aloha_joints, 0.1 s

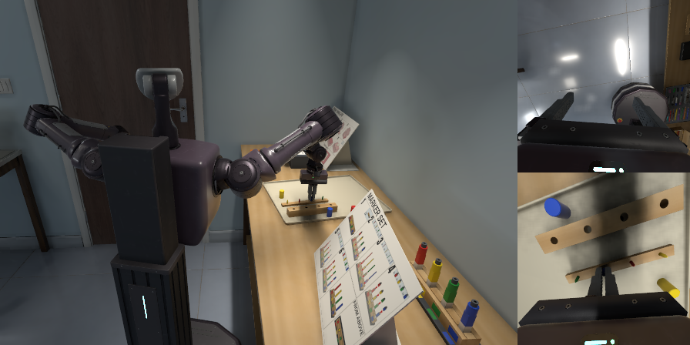R joints -43 133 16 89 -55 30 110, 501 -437 36, 0 0 -100, -20 98 0, 5. L joints -34 116 18 114 -64 12 128, 404 381 3, 0 0 -100, 0 -100 0, 110. Torso joints 581. Base. Camera -757 -399 706, 90 14 -41, 17 -99 2
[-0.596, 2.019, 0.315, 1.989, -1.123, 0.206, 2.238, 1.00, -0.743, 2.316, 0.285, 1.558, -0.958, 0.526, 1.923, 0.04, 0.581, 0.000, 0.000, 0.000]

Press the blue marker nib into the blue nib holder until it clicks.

[-0.594, 2.018, 0.314, 1.990, -1.123, 0.205, 2.238, 1.00, -0.679, 2.315, 0.263, 1.564, -0.999, 0.556, 1.890, 0.00, 0.581, 0.000, 0.000, 0.000]
